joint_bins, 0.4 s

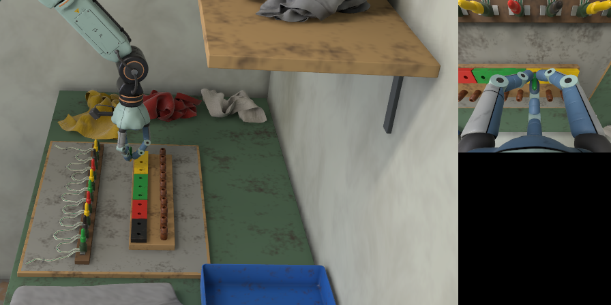R joints -8 43 90 -1 41 -50, 543 83 888, 0 0 -100, 51 86 0, 6, tips 0 -11 146, 10 5 146, -10 5 146. Torso joints 306. Base. Camera 556 -1576 1861, 13 86 -50, 99 -10 8

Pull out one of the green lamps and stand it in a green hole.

141 140 108 130 136 113 0 128 128 128 128 128 128 128 128 128 128 128 128 128
